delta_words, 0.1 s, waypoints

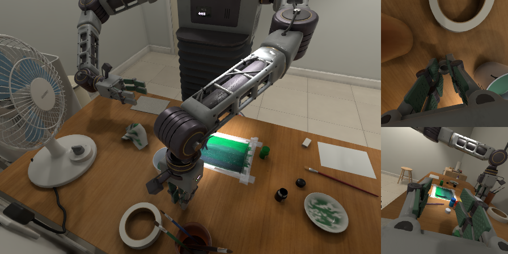R -207 392 562, 92 0 -39, -39 0 -92, 58. L -33 476 214, -4 100 -6, -85 0 53, 18. Camera 525, -2 72 70, 100 3 0

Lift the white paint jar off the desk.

R right 0 tipaway 0 L up 4 tipaway 0 close 18
